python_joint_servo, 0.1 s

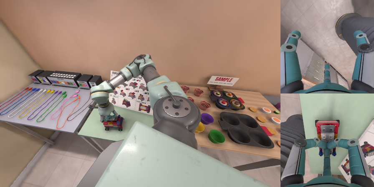R joints 82 56 -104 121 -132 88 -45, 399 -267 106, 2 1 -100, -7 -100 -1, 0, tips 0 -8 127, 6 4 127, -7 3 127. L joints 126 86 -92 130 -127 150 -88, 268 410 379, 0 0 -100, 25 -97 0, 142, tips 0 82 147, 71 -41 147, -71 -41 147. Torso joints 418. Base. Head -62 45. Camera 59 -68 676, 33 -62 -71, -88 -47 0
right.servo_j([1.423, 0.983, -1.809, 2.107, -2.298, 1.536, -0.778])
right.gripper.move(0.000)
right.move_thumb(0.000, -0.008, 0.127)
right.move_index(0.006, 0.004, 0.127)
right.move_middle(-0.007, 0.003, 0.127)
left.servo_j([2.203, 1.503, -1.611, 2.277, -2.214, 2.620, -1.529])
left.gripper.move(0.142)
left.move_thumb(0.000, 0.082, 0.147)
left.move_index(0.071, -0.041, 0.147)
left.move_middle(-0.071, -0.041, 0.147)
torso.move(0.418)
base.move(0.000, 0.000, 0.000)
head.move(-1.082, 0.787)

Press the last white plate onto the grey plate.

right.servo_j([1.395, 0.977, -1.822, 2.086, -2.306, 1.517, -0.775])
right.move_thumb(0.000, -0.005, 0.127)
right.move_index(0.001, 0.000, 0.125)
right.move_middle(-0.002, 0.001, 0.126)
left.servo_j([2.203, 1.498, -1.611, 2.274, -2.212, 2.619, -1.526])
